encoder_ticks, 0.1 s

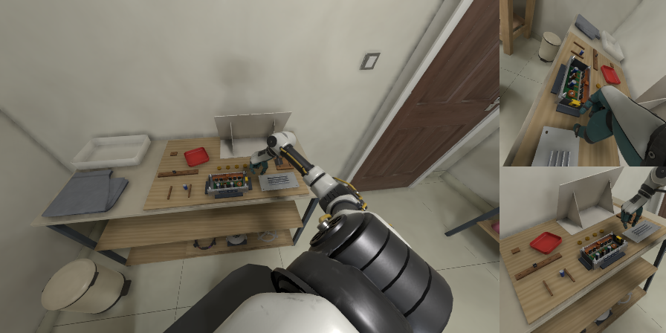R joints 13 48 88 73 -74 -45, 457 -440 107, 0 0 -100, 74 67 0, 12, tips 15 28 124, 15 65 125, 6 44 75, -10 40 66, -21 39 60. Torso joints 414. Base. Head -39 45. Camera 51 -63 719, 54 -44 -72, -63 -78 0
2192,2588,3044,2873,1207,1535,12,15,28,124,15,65,125,6,44,75,-10,40,66,-21,39,60,414,0,0,2048,1604,2565

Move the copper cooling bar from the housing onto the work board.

2191,2590,3044,2876,1208,1534,12,14,27,125,15,66,125,6,43,75,-10,40,67,-21,39,60,414,35,35,2025,1605,2564
